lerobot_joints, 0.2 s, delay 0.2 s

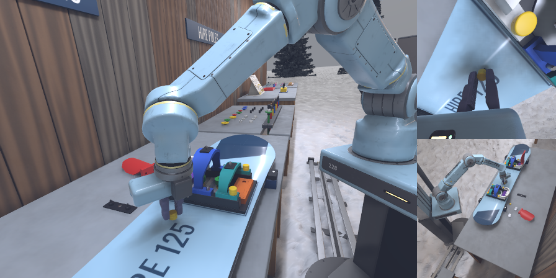R joints -17 56 -16 74 -11 58 -116, 695 60 72, 6 -16 -99, -97 -26 -1, 15. Torso joints 568. Base. Camera 715 425 325, -25 -92 -30, -96 28 -7
{"j1.pos": -17.0, "j2.pos": 55.5, "j3.pos": -16.2, "j4.pos": 74.1, "j5.pos": -10.6, "j6.pos": 58.0, "j7.pos": -115.6, "grip.pos": 21, "t1.pos": 567.9, "forward.pos": 0.0, "left.pos": 0.0, "turn_left.pos": 0.0}

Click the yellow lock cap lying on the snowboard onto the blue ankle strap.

{"j1.pos": -16.5, "j2.pos": 45.1, "j3.pos": -15.0, "j4.pos": 83.3, "j5.pos": -13.4, "j6.pos": 57.3, "j7.pos": -122.9, "grip.pos": 13, "t1.pos": 568.0, "forward.pos": 0.0, "left.pos": 0.0, "turn_left.pos": 0.0}
